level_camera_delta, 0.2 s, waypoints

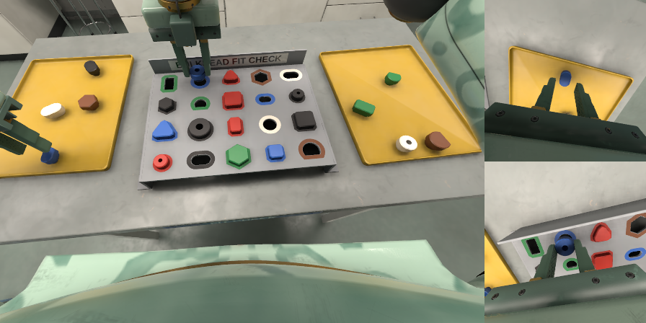R -93 279 333, -1 100 0, 100 1 10, 32. L -381 299 165, 0 100 -1, -99 0 -11, 35. Base. Head -2 66. Camera 358, 0 91 41, 100 0 0

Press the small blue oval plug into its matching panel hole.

R501503500500500500468 L500507501
